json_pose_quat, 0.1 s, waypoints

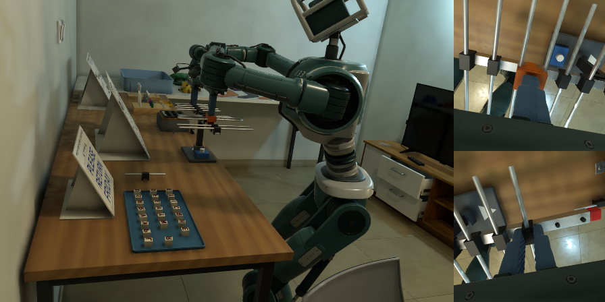R 502 -349 183, 0 0 -100, 36 -93 0, 13. L 394 -71 213, 0 -2 -100, 36 -93 2, 0. Base. Camera 249 1318 509, 5 -95 -30, -99 -9 11
{"right": {"position": [0.502, -0.349, 0.183], "rotation": [0.002, 0.983, 0.183, 0.000], "gripper": 0.013}, "left": {"position": [0.394, -0.071, 0.213], "rotation": [0.010, 0.983, 0.185, -0.002], "gripper": 0.000}, "base": [0.000, 0.000, 0.000]}

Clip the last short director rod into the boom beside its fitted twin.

{"right": {"position": [0.502, -0.349, 0.181], "rotation": [0.003, 0.983, 0.184, -0.003], "gripper": 0.023}, "left": {"position": [0.394, -0.071, 0.212], "rotation": [0.010, 0.983, 0.184, -0.003]}}
